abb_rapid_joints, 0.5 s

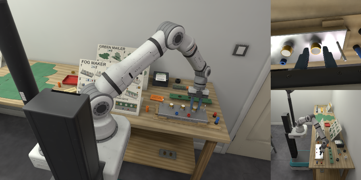R joints 48 53 83 -15 56 -38, 419 -463 67, -28 0 -96, 0 -100 0, 32. Torso joints 588. Base. Camera -433 -248 734, 81 15 -57, 20 -98 3
MoveAbsJ [47.7,52.6,83.3,-14.5,55.9,-38.3], vmax, fine, tool0;
g_MoveTo 32.3;
Set_torso [587.9];
Set_base [0.0,0.0,0.0];

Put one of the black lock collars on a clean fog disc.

MoveAbsJ [47.5,50.9,83.3,-13.7,57.1,-38.8], vmax, fine, tool0;
g_MoveTo 32.5;
Set_base [0.1,0.0,0.0];
